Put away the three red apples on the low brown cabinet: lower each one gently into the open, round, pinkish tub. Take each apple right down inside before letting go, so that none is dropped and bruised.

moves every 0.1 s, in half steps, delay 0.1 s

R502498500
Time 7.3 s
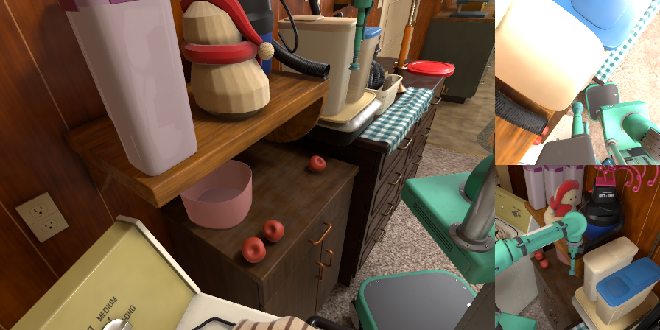C534 R572566465500600500600500509040e650499408

R502496498504504502500
R500494494510510505500
R497490490516516507500
R495486488519520511500
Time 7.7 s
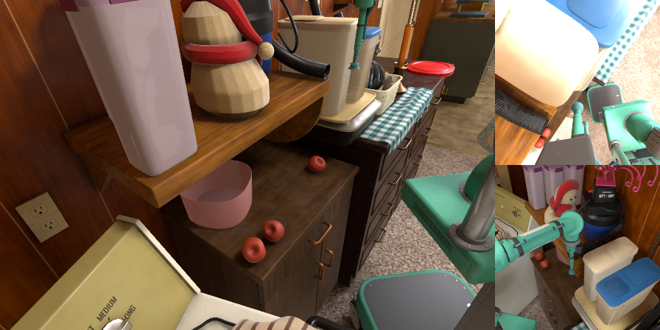C534 R572565464497600507600502501040e653498405

R493484483523522514500
R493484481523524514500
R489484481521524516500
R489484483521524518500
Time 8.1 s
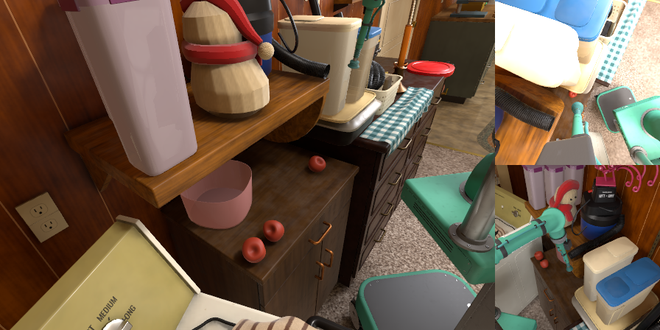C534 R569562460490596525598514485040e663498399

R491484481521524518500
R491484481521522518500
R489484481521522520500
R489482481519522521500
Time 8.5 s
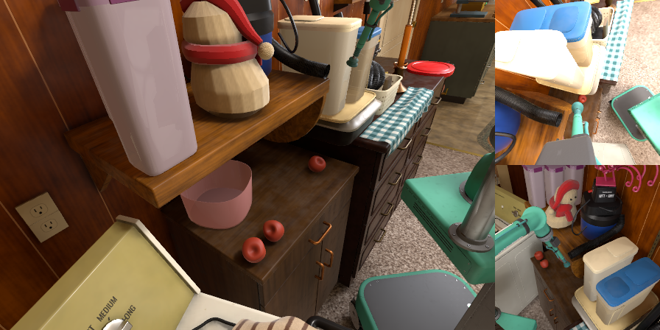C534 R567559456484589543591530472040e672498397

R489482481518522523500
R489484483518520523500
R489486483516518523500
R491486485514516523500
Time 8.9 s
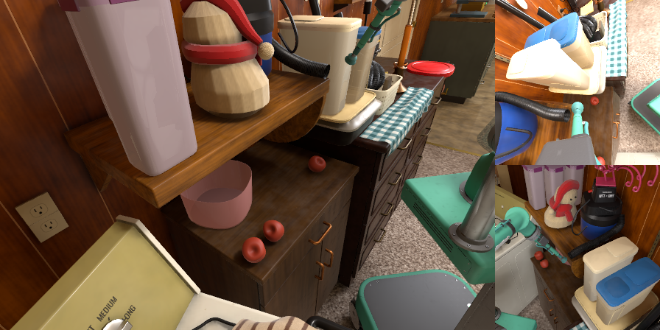C534 R564555452477578558579549465040e678499399

R493488487513514519500
R495490492509510513500
R496494494505506508500
R498494496504504506500
